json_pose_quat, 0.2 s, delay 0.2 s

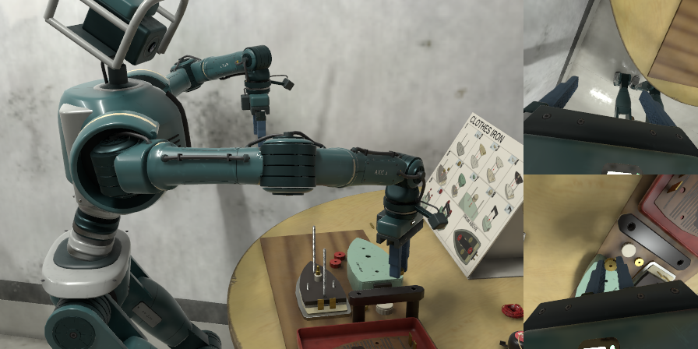R 563 -212 868, 0 0 -100, -70 -72 0, 20. L 341 297 1009, 0 1 -100, 0 -100 -1, 110. Base. Camera 203 -1235 1467, 9 93 -35, 99 -10 -4
{"right": {"position": [0.563, -0.212, 0.868], "rotation": [0.002, -0.927, 0.375, 0.000], "gripper": 0.020}, "left": {"position": [0.341, 0.297, 1.009], "rotation": [0.003, -1.000, 0.000, 0.001], "gripper": 0.110}, "base": [0.000, 0.000, 0.000]}

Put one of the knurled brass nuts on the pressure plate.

{"right": {"position": [0.526, -0.200, 0.878], "rotation": [0.003, -1.000, 0.023, 0.004], "gripper": 0.000}, "left": {"position": [0.340, 0.297, 1.008]}}
